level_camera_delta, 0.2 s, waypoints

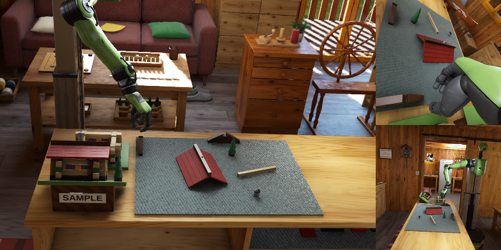R -121 907 1589, -13 99 -8, 86 7 -50, 27, tips 15 26 124, 24 68 125, 6 68 125, -10 40 66. Base. Camera 1036, 4 49 87, 100 -8 0

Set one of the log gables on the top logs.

R499516517497467504501t500500500i500500500m500500500r500500500 B500500500
